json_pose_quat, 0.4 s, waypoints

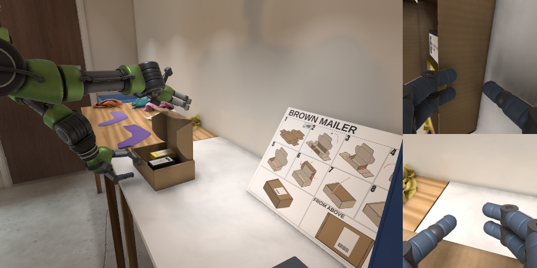R 597 10 1033, 82 28 -50, 32 -95 0, 29, tips 0 -24 146, 12 22 147, -12 22 147. L 398 7 829, 87 1 -50, -50 -1 -87, 29, tips 0 24 145, 12 -23 147, -12 -23 147. Base. Camera 195 -787 1222, 49 81 -32, 85 -52 -1
{"right": {"position": [0.597, 0.010, 1.033], "rotation": [0.082, -0.853, -0.143, -0.495], "gripper": 0.029, "thumb": [0.000, -0.024, 0.146], "index": [0.012, 0.022, 0.147], "middle": [-0.012, 0.022, 0.147]}, "left": {"position": [0.398, 0.007, 0.829], "rotation": [0.357, -0.616, 0.608, -0.351], "gripper": 0.029, "thumb": [0.000, 0.024, 0.145], "index": [0.012, -0.023, 0.147], "middle": [-0.012, -0.023, 0.147]}, "base": [0.000, 0.000, 0.000]}

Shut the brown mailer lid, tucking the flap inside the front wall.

{"right": {"position": [0.601, 0.009, 1.009], "thumb": [0.000, -0.023, 0.145], "index": [0.012, 0.023, 0.146], "middle": [-0.012, 0.023, 0.147]}, "left": {"position": [0.411, 0.002, 0.821], "index": [0.012, -0.022, 0.147], "middle": [-0.012, -0.022, 0.147]}}
